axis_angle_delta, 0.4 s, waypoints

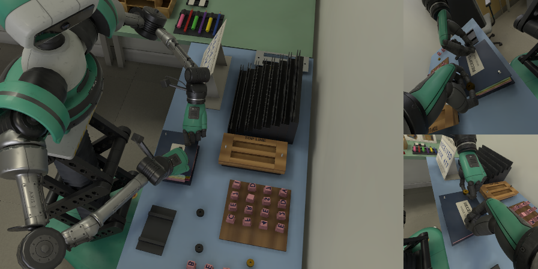R 333 -47 79, -30 30 -91, 70 71 1, 0, tips 16 41 124, 23 50 125, 6 48 123, -10 41 61, -22 40 55. L 378 71 64, 1 1 -100, -7 100 1, 9, tips 19 -30 106, 18 -64 107, 6 -43 70, -10 -40 62, -21 -40 56. Base. Camera 562 -761 1184, -11 60 -79, 98 18 0

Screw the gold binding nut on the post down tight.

right position: -0.1 -0.2 -0.7; rotation: -0.57 0.82 -0.06 0.5; gripper: 0.1; thumb: 0.0 0.4 -0.1; index: 0.0 -0.2 0.0; middle: 0.0 0.2 0.2; ring: 0.0 0.0 0.1; little: 0.0 0.0 0.0
left position: -0.1 0.1 0.0; rotation: -0.01 0.01 1.00 35.3; gripper: 1.2; thumb: -0.1 0.3 0.0; index: 0.0 -0.2 0.0; middle: 0.0 0.0 0.0; ring: 0.0 0.0 -0.1; little: 0.0 0.0 0.0
base: 0.0 0.0 0.0
